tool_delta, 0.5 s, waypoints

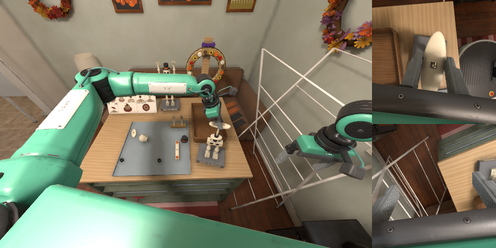R 379 400 188, 0 100 0, -98 0 19, 110. L 162 427 398, 45 89 -11, -24 0 -97, 33. Base. Head 11 47. Camera 745, 0 73 68, 100 0 0

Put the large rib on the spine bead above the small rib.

R500500500500500500500 L493500512500500500488 B500500500 E500500
